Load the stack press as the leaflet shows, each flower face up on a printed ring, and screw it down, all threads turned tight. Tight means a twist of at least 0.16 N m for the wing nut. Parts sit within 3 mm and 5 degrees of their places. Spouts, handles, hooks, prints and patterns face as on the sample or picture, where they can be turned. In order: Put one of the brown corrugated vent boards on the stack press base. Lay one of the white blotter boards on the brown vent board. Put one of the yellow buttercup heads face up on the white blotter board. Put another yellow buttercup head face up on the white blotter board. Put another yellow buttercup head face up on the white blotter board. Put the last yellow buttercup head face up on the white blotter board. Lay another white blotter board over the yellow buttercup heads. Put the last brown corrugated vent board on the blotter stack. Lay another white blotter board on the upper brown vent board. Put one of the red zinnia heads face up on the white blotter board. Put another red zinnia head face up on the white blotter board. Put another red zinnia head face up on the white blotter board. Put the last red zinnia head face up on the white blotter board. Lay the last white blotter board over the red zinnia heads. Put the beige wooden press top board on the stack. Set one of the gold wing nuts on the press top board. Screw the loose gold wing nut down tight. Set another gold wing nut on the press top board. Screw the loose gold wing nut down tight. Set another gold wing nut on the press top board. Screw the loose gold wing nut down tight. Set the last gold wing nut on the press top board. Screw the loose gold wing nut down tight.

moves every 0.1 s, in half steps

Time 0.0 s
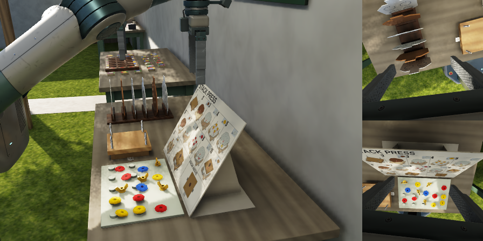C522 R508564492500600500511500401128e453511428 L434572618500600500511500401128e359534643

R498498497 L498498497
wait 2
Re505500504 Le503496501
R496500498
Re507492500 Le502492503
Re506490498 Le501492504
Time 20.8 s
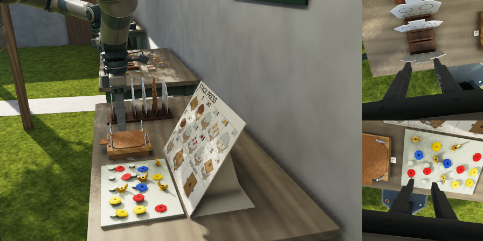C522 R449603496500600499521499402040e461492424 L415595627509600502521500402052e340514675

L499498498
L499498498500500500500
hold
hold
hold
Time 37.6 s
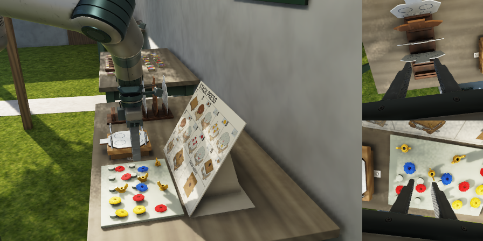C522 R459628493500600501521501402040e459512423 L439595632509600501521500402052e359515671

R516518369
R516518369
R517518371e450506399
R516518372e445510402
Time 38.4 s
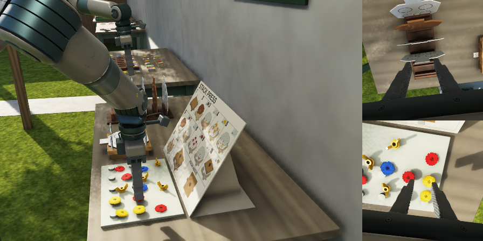C522 R465635449500600501521501402040e441514388 L439595632509600501521500402052e360515671

R504504463
hold
R499498496
hold
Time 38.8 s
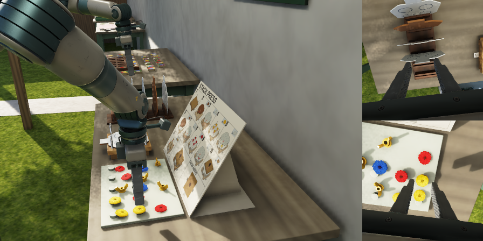C522 R466635446500600501521501402040e439513385 L440595632509600501521500402052e360515671

hold
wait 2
R497498502
hold
hold
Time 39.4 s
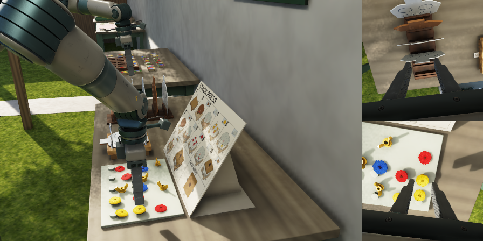C522 R466635446500600501521500402040e439513385 L440595632509600502521500402052e360515671

hold
hold
R497506499
R497516499
R497528499
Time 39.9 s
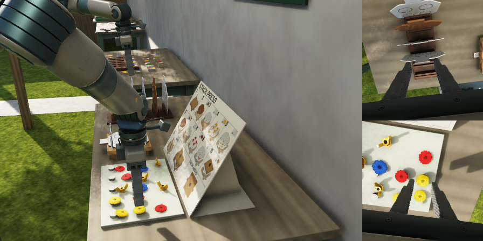C522 R465636446500600501521501402040e439514386 L439595632509600502521500402052e360515671

R497534499
R497536499
R496532498
R499522498
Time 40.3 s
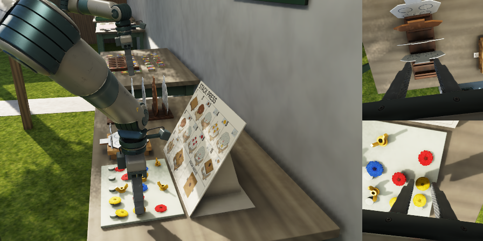C522 R465643446500600500521500402040e440518387 L440595632509600502521500402052e360515671

R497514499
Re509502513
hold
hold
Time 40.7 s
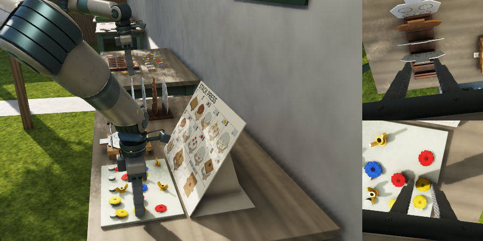C522 R465645446500600501521501402040e441519389 L439595632509600502521500402052e360515671

R498498497498500501497
R498498497498500501496
hold
R497498499500500500497
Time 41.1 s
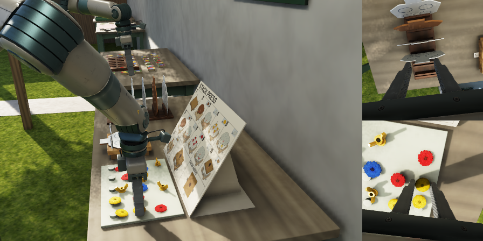C522 R465644446500600500521500402033e441518389 L439595632509600502521500402052e360515671

hold
R497498499502500499497
hold
R499500498
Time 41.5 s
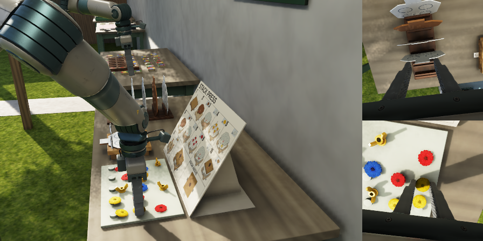C522 R465644446500600500521500402032e441518389 L439595632509600501521500402052e360515671

R499498498500500500496
R499488498500500500509
R497476502
R494458513
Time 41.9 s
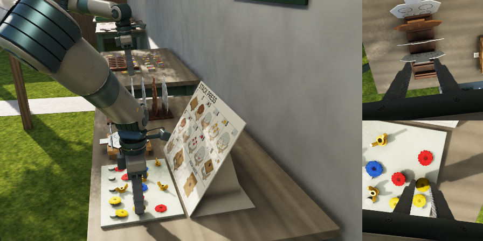C522 R465642446500600500521500402033e440517388 L440595632509600502521500402052e360515671

R489444531
R483442557
R475450582e532488541
R469462598e542496559
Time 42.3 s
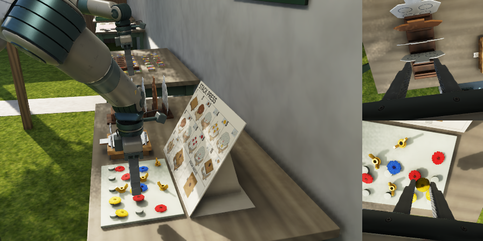C522 R462633456500600500521500402033e443514390 L439595632509600502521500402052e360515671

R467470606
R465478613
R464482615
R462482616e543518594
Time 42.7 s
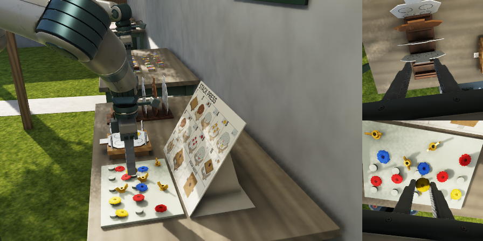C522 R458630474500600500521500402033e450516402 L440595632508600502521500402052e360515671

R464482615e542512599
R465482617
R463484618
R462486616
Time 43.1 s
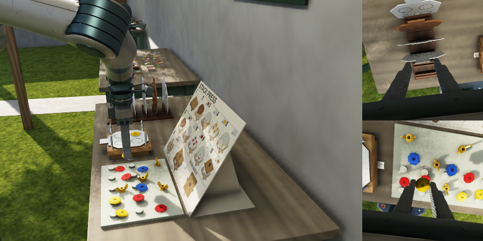C522 R452627494500600500521500402033e457519420 L439595632509600502521500402052e360515671

R462486616e524518611
R464488615e520514616
R465488617
R464488615
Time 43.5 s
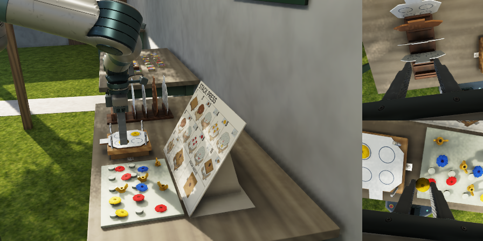C522 R445625518500600500521500402033e461521439 L439595632509600501521500402052e360515671

R462490616
R464492615e496516616
R464494615e491514619
R465494613e486512615
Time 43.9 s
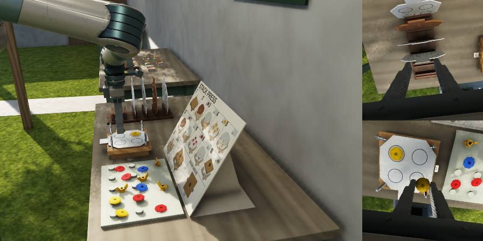C522 R440624536500600500521500402033e460524459 L439595632509600501521500402052e360515671

R466496604
R473496583
R480498557
R489496531
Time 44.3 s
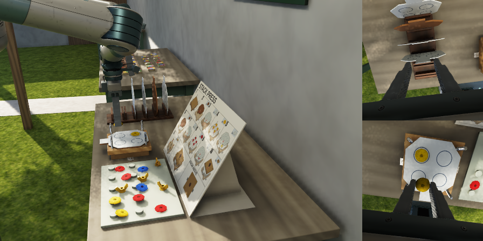C522 R435623552500600500521500402033e458527475 L439595632509600501521500402052e360515671

hold
hold
hold
hold
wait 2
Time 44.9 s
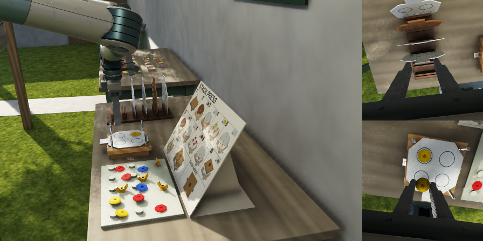C522 R435623553500600500521500402033e457527476 L439595632509600501521500402052e360515671

R499498496
hold
hold
hold
hold
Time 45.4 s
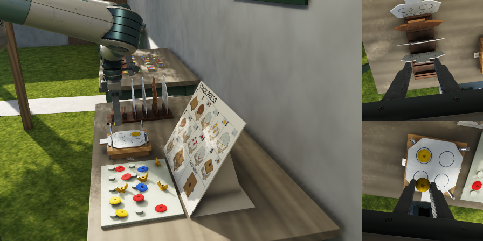C522 R435623553500600500521500402033e457527476 L439595632509600501521500402052e360515671

R497508499
R499520503
R499542506
R499556506
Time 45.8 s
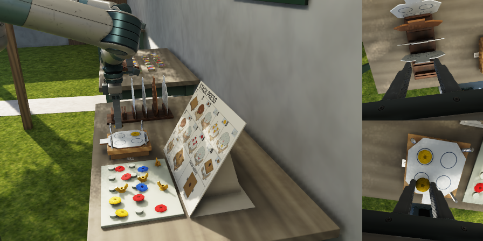C522 R435627554500600500521500402033e456529477 L439595632509600501521500402052e360515671

R497558502e483534518
R497548502
R497532499
R499520498
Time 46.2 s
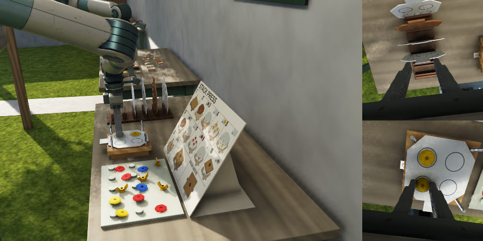C522 R435636555500600500521500402033e454534479 L439595632509600501521500402052e360515671

R499508498500500500500
R498502497500500500510
R498498497500500500507
R498496497
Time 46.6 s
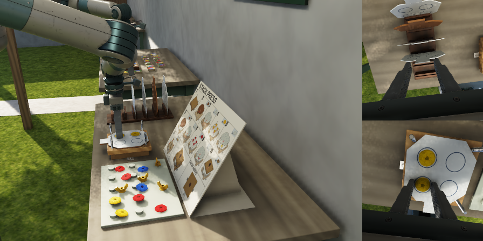C522 R435637555500600500521500402040e454535479 L439595632509600501521500402052e360515671

R499486498
R499472496
R500450493
R502432482
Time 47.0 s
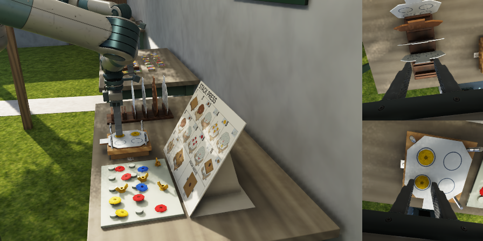C522 R435632554500600500521500402040e455533478 L439595632509600501521500402052e360515671

R508432458
R511446430499500503500e527458439
R518466404498500504500
R520482386497500507500
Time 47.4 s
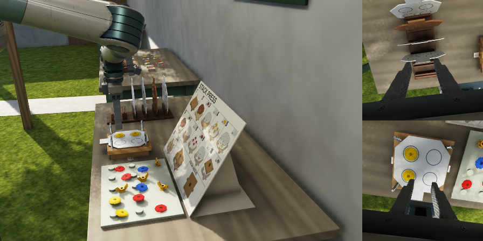C522 R437623542499600500521500402040e459525468 L439595632509600501521500402052e360515671

R522496377497500507500
R522504375497500507500e508486386
R522510375497498507500e503484390
R522512375496498508500
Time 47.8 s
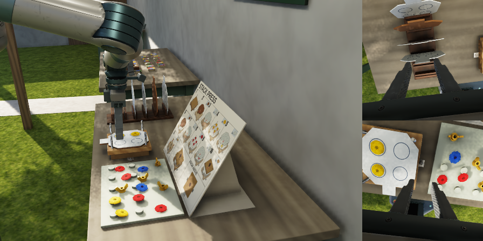C522 R441624521495600499521500402040e461523448 L439595632509600501521500402052e360515671

R522514375497500509500
R524516374497500509500
R523518372497500509500e482488397
R521518373497500509500
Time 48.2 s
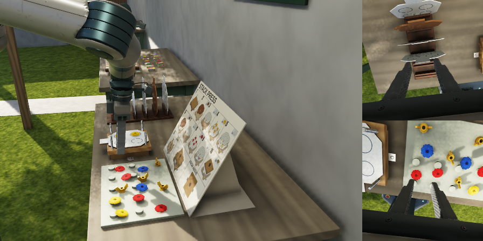C522 R446627499489599497522499402040e459521428 L439595632509600501521500402052e360515671

R523518372497500509500
R523520372495500511500
R523520372495498511500
R523520372495498511500e468486420
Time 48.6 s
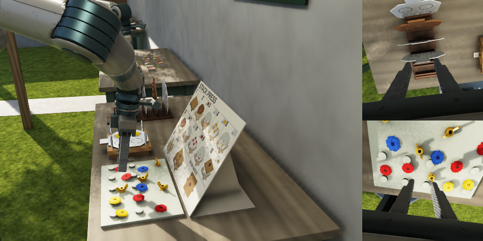C522 R450631477483598495522498402040e453519411 L439595632509600501521500402052e359515671

R523520372497500509500e467486426
R522520375497500509500
R522520377497500509500
R522518385497498509500
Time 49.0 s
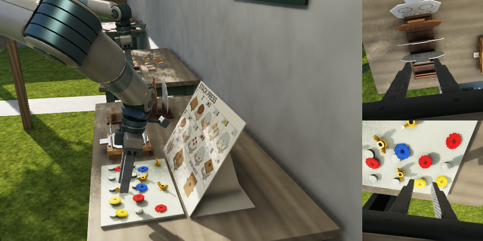C522 R454634455477597493522498403040e447517397 L439595632509600501521500402052e360515671

R517514407496500508500
R511510433
R504504463
hold
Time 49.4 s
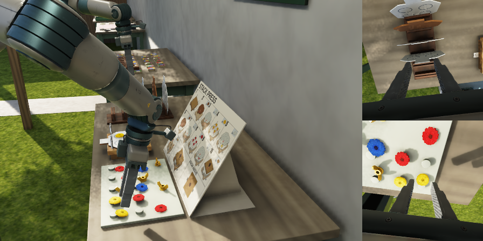C522 R456636444474596492522498403040e443517391 L440595632509600502521500402052e360515671

hold
hold
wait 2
R498500501
hold
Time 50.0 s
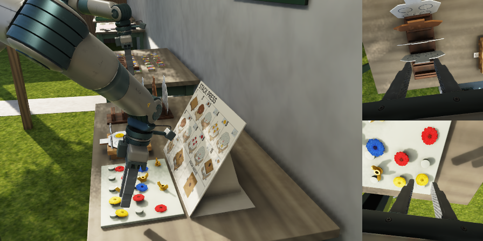C522 R456636444474596491522497403040e443517391 L440595632509600502521500402052e360515671

hold
R498498501
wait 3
R496506498
R493516497e505508511
R489528495e506512513
